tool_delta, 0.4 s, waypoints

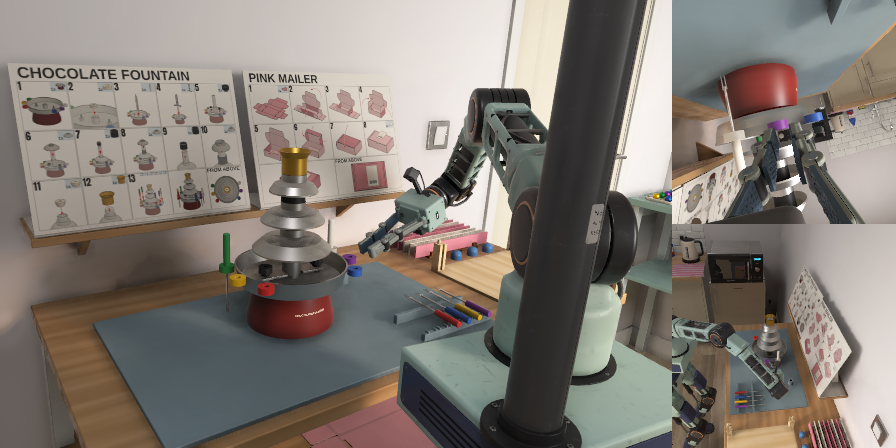R 93 372 1074, -71 38 -59, 65 1 -76, 17. Base. Camera 1358, 1 29 96, 100 -5 0

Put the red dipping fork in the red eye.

R530572492460540475500 B500500500
